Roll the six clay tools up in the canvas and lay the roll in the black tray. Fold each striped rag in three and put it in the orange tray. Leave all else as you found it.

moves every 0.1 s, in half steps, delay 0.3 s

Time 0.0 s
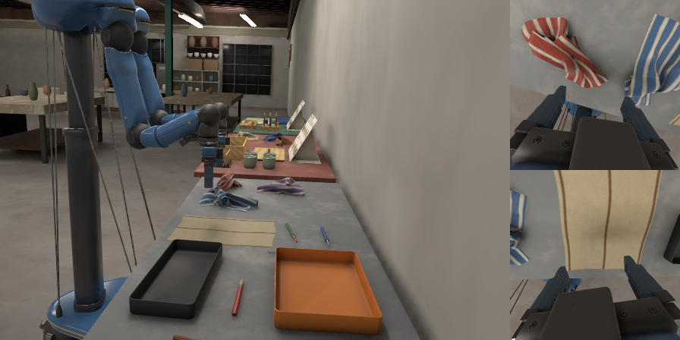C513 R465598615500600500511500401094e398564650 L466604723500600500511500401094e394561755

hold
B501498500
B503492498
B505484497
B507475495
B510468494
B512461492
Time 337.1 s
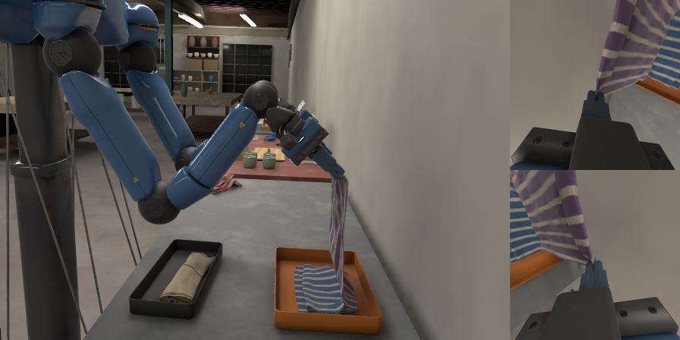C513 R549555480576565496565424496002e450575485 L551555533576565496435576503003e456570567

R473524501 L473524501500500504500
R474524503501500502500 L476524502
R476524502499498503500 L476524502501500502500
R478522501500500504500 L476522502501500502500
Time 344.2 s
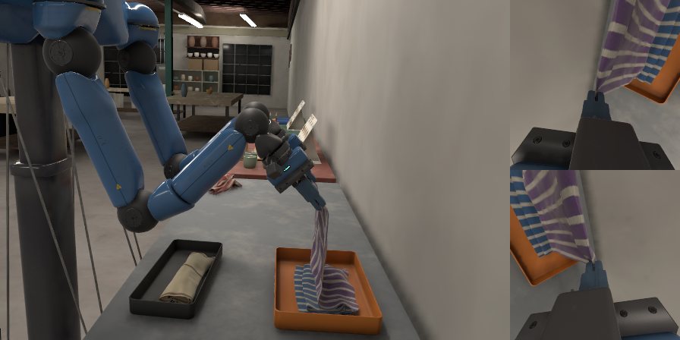C513 R539572480568573496573431496002e439581485 L542573533569573496428569503003e448576571

R485520502499500503500 L485520502500500504500
R491518500 L491518500
R496514500501500502500 L496514500
R497506499501500502500 L497508499501500502500
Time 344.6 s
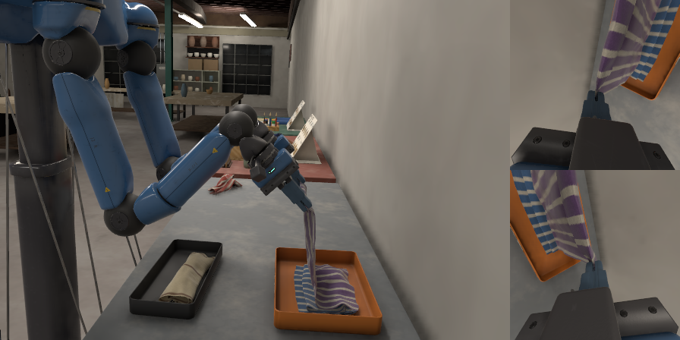C513 R533574481569572496572431496002e431583486 L535574534569572496428570503003e442579573

hold
hold
hold
hold
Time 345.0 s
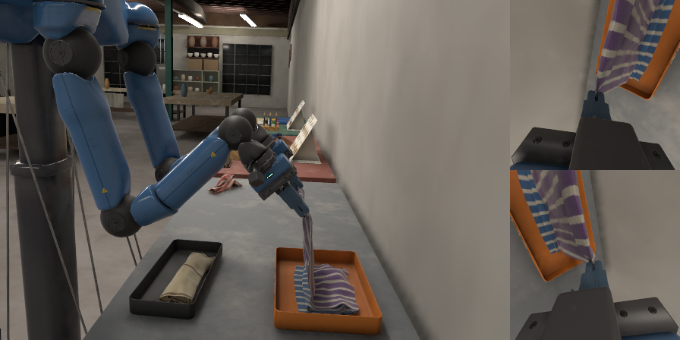C513 R532577481568573496573432496002e429584486 L534577534568573497427568504003e440580574

hold
R494498501 L494496501499500498500
R485496502501500497500 L485492502
R476496502500500496500 L476490502501500497500
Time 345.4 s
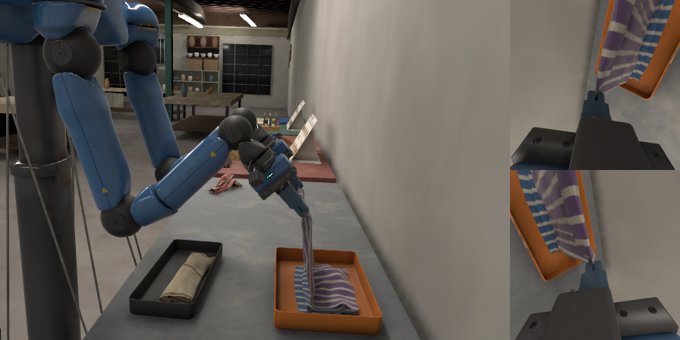C513 R532577480568573496573432496002e429584486 L534577534568573497427568504003e440579574

R475498500 L474494503500500496500
R491506500500500500500 L491508500500500500500
R512516500500500504500 L512520498500500504500
R527518499501500506500 L527524499499500507500
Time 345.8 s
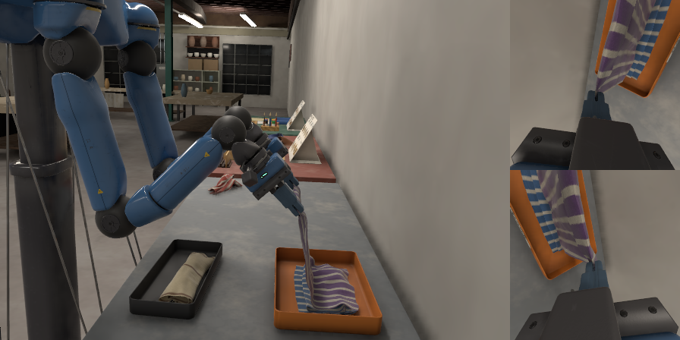C513 R528576481569572496572431496002e426584486 L531576534569572497428569504003e439580574

R531516499501500506500 L531520499499500507500
R531516499499500507500 L531516499501500506500
R529516498499500507500 L527516499501500506500
R526516497501500506500 L527516499499500507500
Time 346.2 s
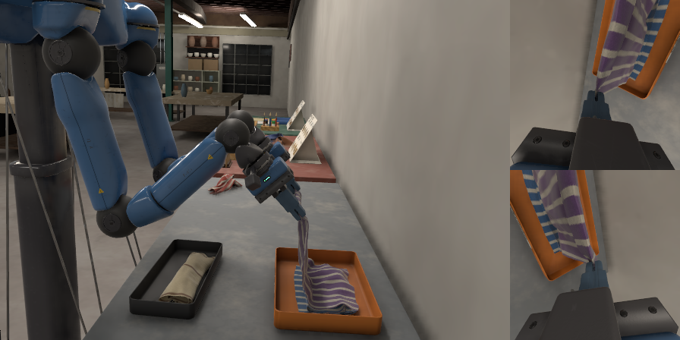C513 R531580481567574497574433496002e427584486 L534580534567574496426567503003e439580575

R524518498501500506500 L527518499499500507500
R527520499499500507500 L527520499501500506500
R527522499499500507500 L527522499501500506500
R527520499501500506500 L527522499499500507500
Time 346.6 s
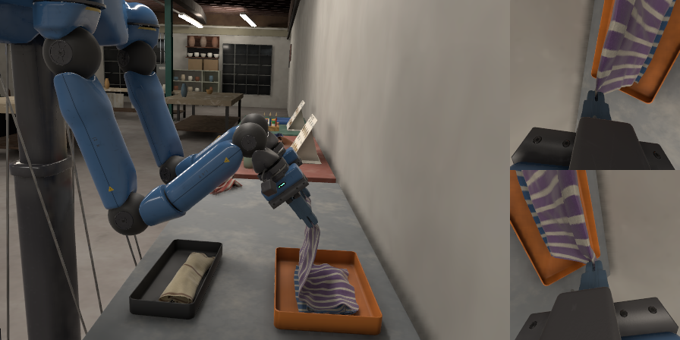C513 R537583480563578497578437496002e433582485 L540583533563578497422563504003e444578573

R527520499501500506500 L524522498500500509500
R527520499499500507500 L524520498500500509500
R525520500499500507500 L527520499499500507500
R525520500501500506500 L527520499501500506500
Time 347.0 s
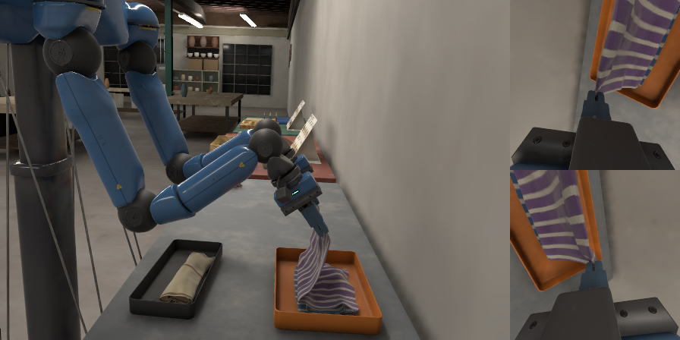C513 R544588480558581497581442496002e439580485 L546589533558581497419558504003e449576572

R524522498502500508500 L524522498501500506500
R524522498500500509500 L524522498499500507500
R524522498500500509500 L525522500500500509500
R524522498500500509500 L525520500500500509500
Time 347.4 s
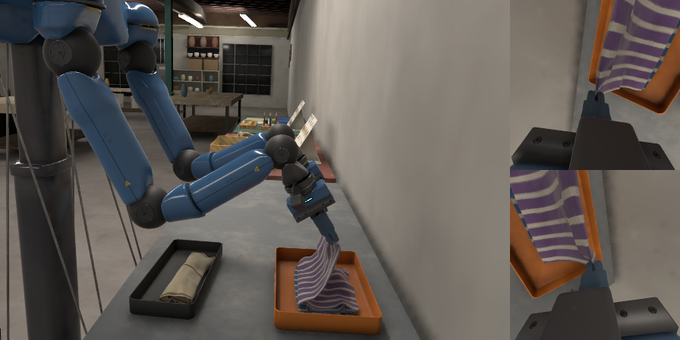C513 R549593480554584497584446495002e445578485 L552593533553585498416553504003e454572570

R527522499499500507500 L524520498500500509500
R525522500499500507500 L524522498500500509500
R522522499500500509500 L525522500500500509500
R522522499500500509500 L522524499500502509500
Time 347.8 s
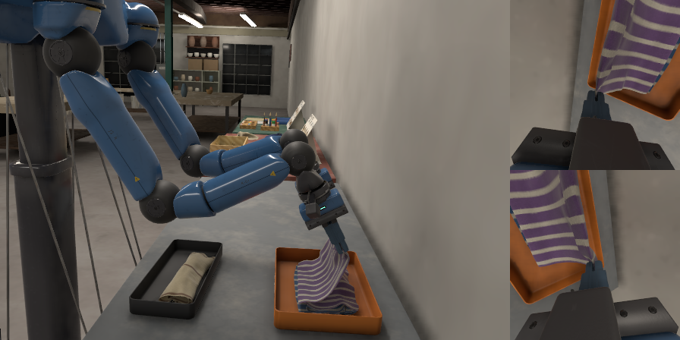C513 R555599479548588497588452495002e451574484 L558599533548588498412548504003e460568569

R521524497500500509500 L520524498500502509500
R518522499500500509500 L518522499499500507500
R513518499500500509500 L515518498499500507500
R511514499501500506500 L511514499501500506500
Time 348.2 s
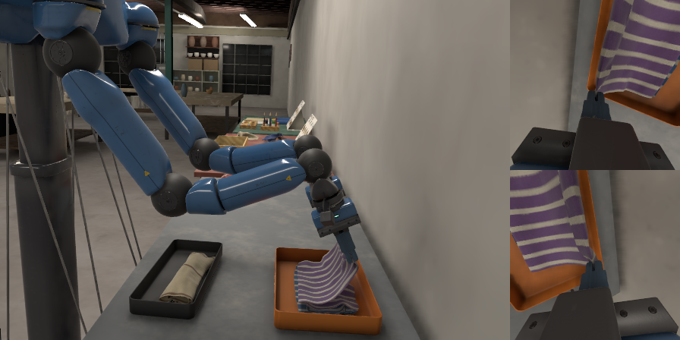C513 R561604479542591498591458495002e458570484 L563604532541591498409541505003e467563568

R506508499 L507508501500500504500
R503502501501500502500 L503504501
hold
R498500501
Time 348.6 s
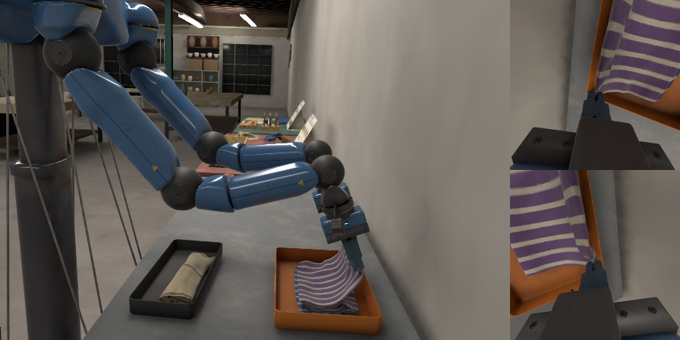C513 R564608479537593498593463495002e463566484 L566608532536593498407536505003e472558566

hold
hold
R500504500499500503500 L500504500501500502500
R500512500498500505500 L500512500500500504500
R500518500500500509500 L500518500500500509500
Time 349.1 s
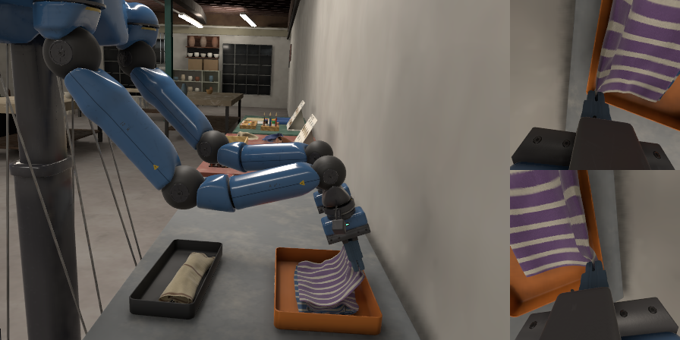C513 R564608479536593498593464495002e464566484 L567608532536593498407536505003e473557566

R497522499501500511500 L496522500501500511500
R491524500501500513500 L489524501501500513500
R482522501502500515500 L484522500500500516500
R478516501502500515500 L479518500502500515500
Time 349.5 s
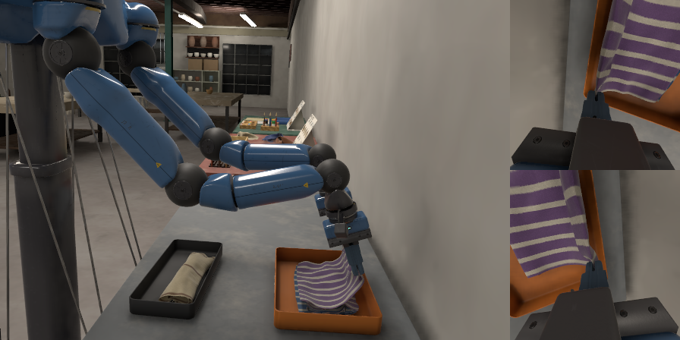C513 R564612479531595498595469495002e466564484 L567612532531595498405531505003e475555566

R476516502500500516500 L476516502502500515500
R474516503500500516500 L474516503502500515500
R473514501501500513500 L474512503501500513500
R475512500502500512500 L473512501501500513500
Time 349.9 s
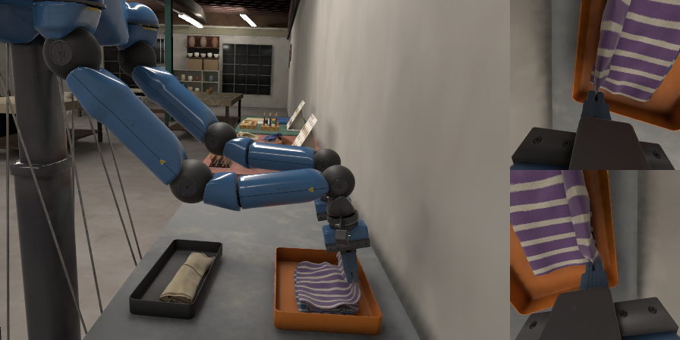C513 R560616479520598499598480495002e468562484 L563617532520598499402520505003e478550565

R475512500501500513500 L476512502500500512500
R478510501500500512500 L478510501500500509500
R481508503500500509500 L480510502500500509500
R485506502501500506500 L485506502499500507500
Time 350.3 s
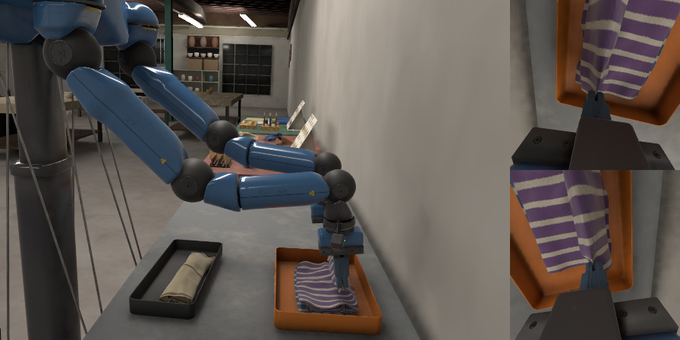C513 R555620479510599500599490495002e469561484 L557620532510600499401510505003e479549565

R489506501500500504500 L489504501500500504500
hold
hold
hold
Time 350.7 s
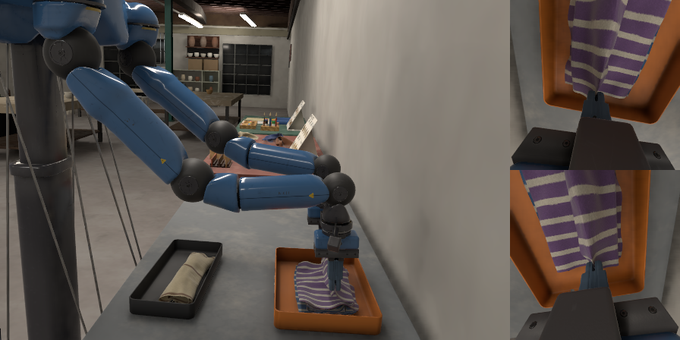C513 R551622479504600500600496495002e469561484 L553622533504600499400504505003e479549565

hold
R496500500501500502516 L497500499501500502515
R493500499500500504532 L493500499500500504531
R488502500500500504500 L489502501500500504500
R485502502500500504540 L485504502500500504537
R482502501499500503534 L480504502
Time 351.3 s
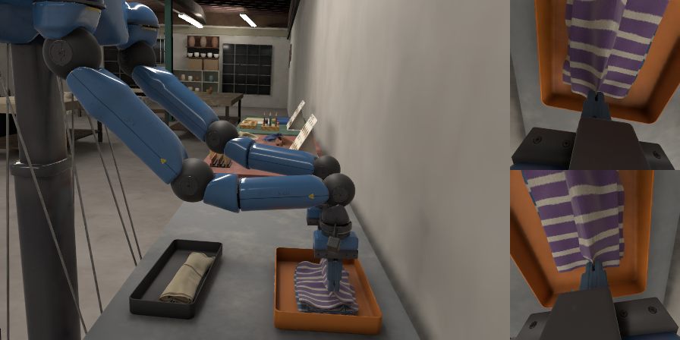C513 R550622480503600500600497495002e469561484 L553622533503600500400503505003e479549564

R479502503500500500500 L478502501
R474502503 L473502501
R469500501 L469500501
R466494501 L467494502
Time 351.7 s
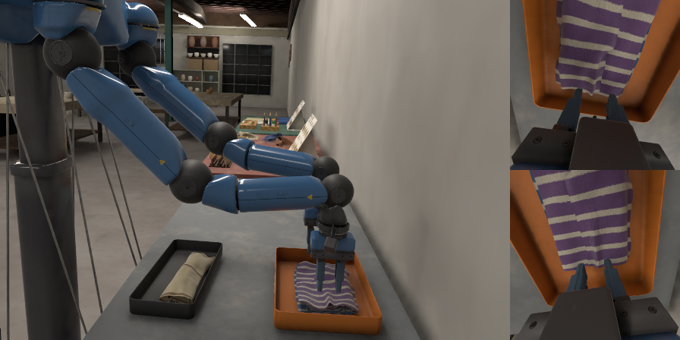C513 R547623480500600500600500495038e467562484 L550623533500600500400500505044e477551565

R467486502 L467484502
R471472502 L471472502
R476460502501500497500 L476460502501500497500
R484452500501500493500 L482452501501500493500
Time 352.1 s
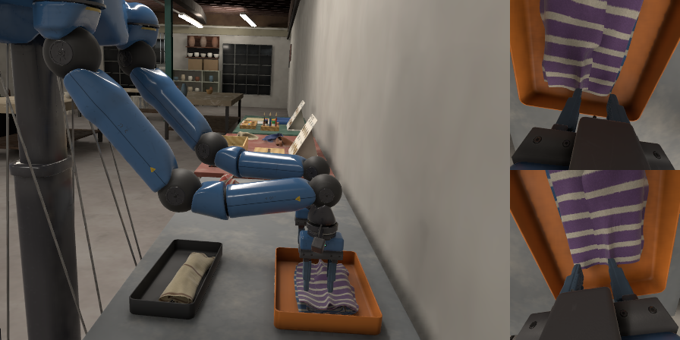C513 R541622480500600500600500495043e461568484 L543622533500600500400500505044e471559567

R487452501498500492500 L487452501500500491500
R491460500499500494500 L491460500499500494500
R494472501500500496500 L496472500500500496500
R498484501 L498484501
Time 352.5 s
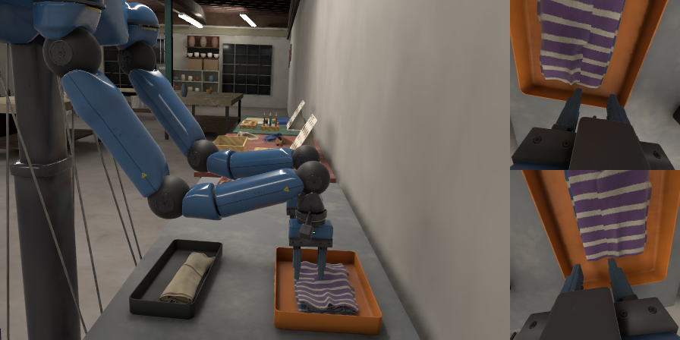C513 R535614480503600500600497495043e455572484 L538614534503600500400503505044e465565568

hold
hold
hold
hold
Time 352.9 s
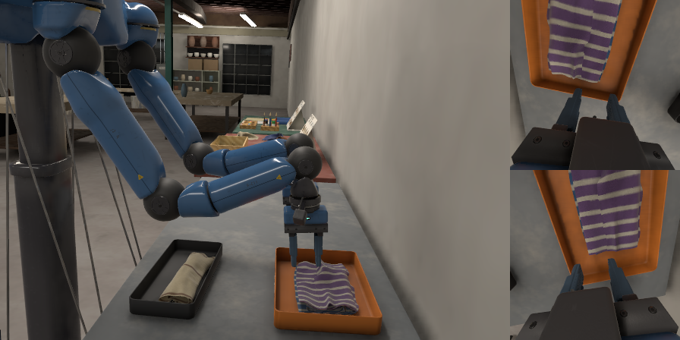C513 R534608481507600499600493495043e454573484 L537608534507600500400507505044e462567569

hold
R507510501500500500494 L509508495500500500494
R517520502501500497482 L518520492499500498481
R528532505500500496500 L526534490500500496500
R535542506499500494473 L533542489499500494474
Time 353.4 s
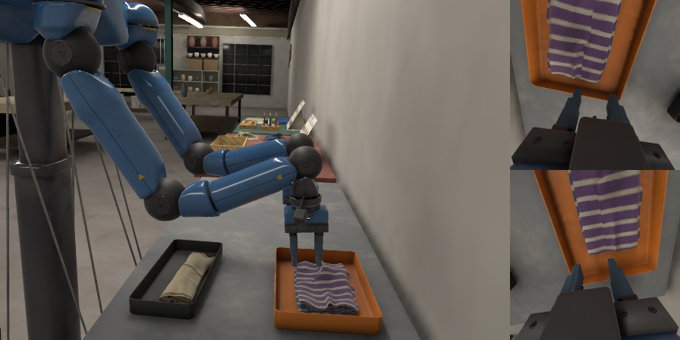C513 R534608481507600499600493495043e454573484 L537608534507600500400507505044e462566569

R537544505499500494500 L536544487499500494500
R535544506501500493495 L534544488499500494495
R531542506 L529542491500500496500
R523540505500500496500 L523538492500500496500
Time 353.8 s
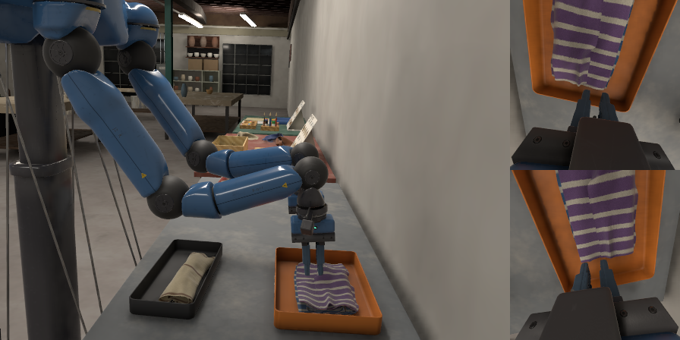C513 R540615481510600499599490495013e456572485 L542615532510600499401510505013e465564567

R515536503 L517536493
R508534502 L510534497
R505526502 L504526500
R503522501 L501522502
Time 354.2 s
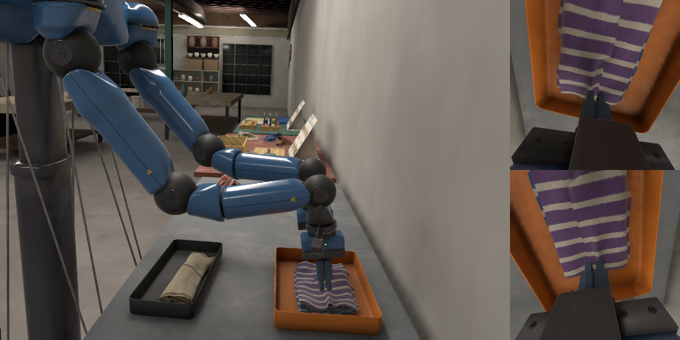C513 R547624482513599499599487495005e459569485 L549624529513599499401513505005e470559565

R502516499 L502516499
R502512499 L502512499
hold
R500500500500500500497 L500502500500500500497
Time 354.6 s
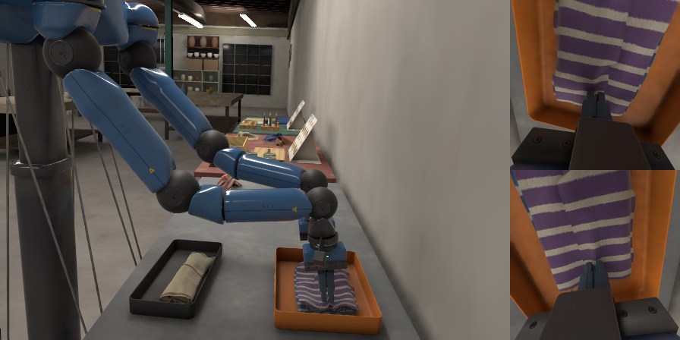C513 R548631483514599499599486495005e460568485 L551631529513599499401513505005e472556564

R498500501
hold
R500500500500500500508 L500500500499500498507
hold
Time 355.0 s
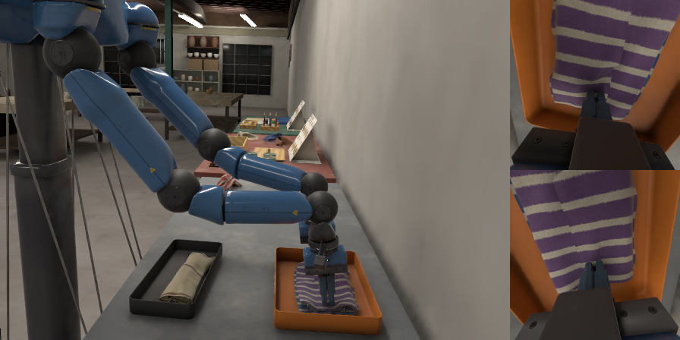C513 R549633483514599499599486495005e461568485 L551633529513599499401513505005e473555564

hold
hold
hold
hold
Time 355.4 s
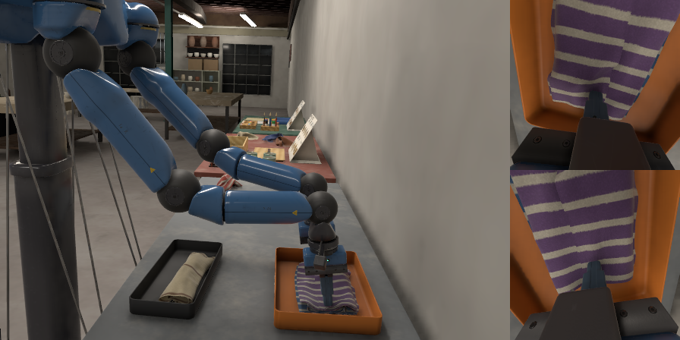C513 R549633483514599499599486495000e461568485 L551633529514599499401514505000e473555564

hold
R497500499 L498500501
R496502500 L496502500
R494502501 L493502499
R489500501 L489500501
R487500501 L487500501
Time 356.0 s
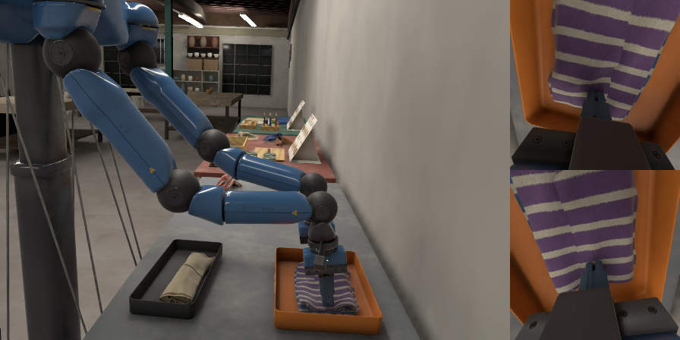C513 R548633483514599499599486495003e461568485 L551633529514599499401514505004e473556564

R487500501 L487500501
R489500501 L489500501
R493500499 L494502501
R496502500 L496502500
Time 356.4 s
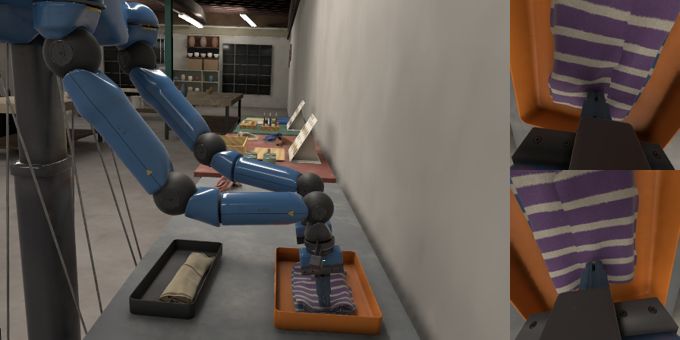C513 R546633483514599499599486495003e459570485 L548633529514599499401514505004e470558565

hold
hold
hold
L500500500
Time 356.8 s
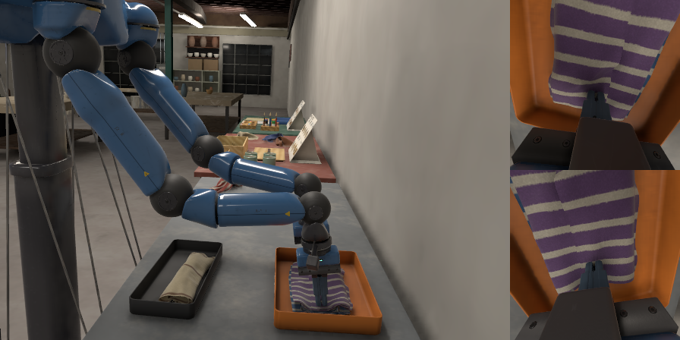C513 R545633483514599499599486495003e457571485 L547633529514599499401514505004e469560565

R498498501 L500498500
R496498500 L496498500
R493500499 L493500499
R491500500 L491500500
R491498500 L491500500
R494498501 L491500500
R494500501 L494500501
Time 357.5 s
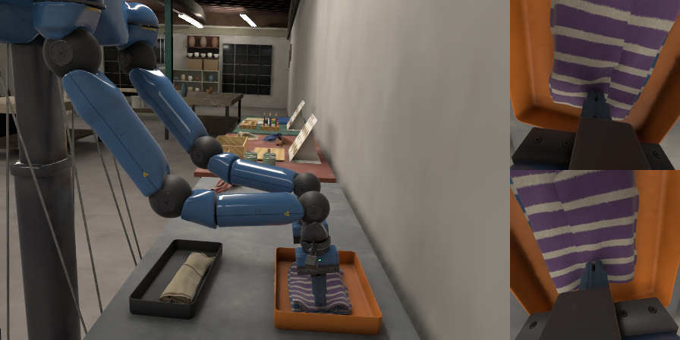C513 R544633483514599499599486495003e456572485 L546633529514599499401514505004e468561566

hold
hold
hold
hold
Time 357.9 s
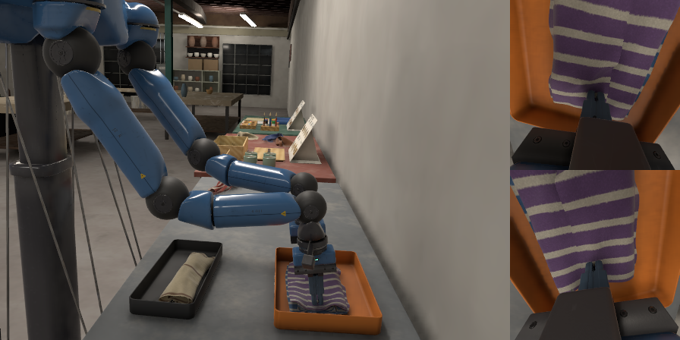C513 R542633483514599499599486495003e454573486 L545633529514599499401514505004e466563566

hold
L500498500
hold
L497500499
R496500500 L494500501
R491500500 L491500500
R488500500 L489500501
R489498501 L491498500
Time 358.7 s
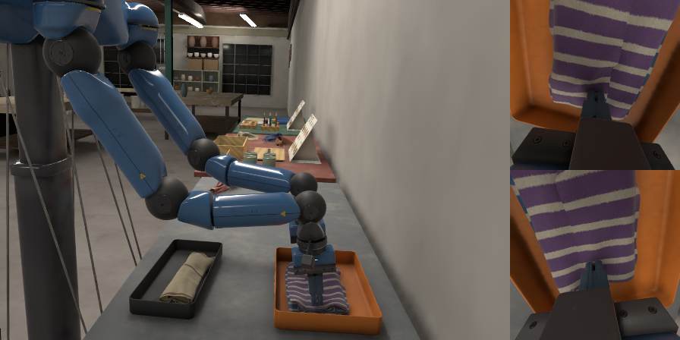C513 R542633483514599499599486495003e454573486 L544633529514599499401514505004e466563566

hold
R497500499 L497500499
hold
R500500500
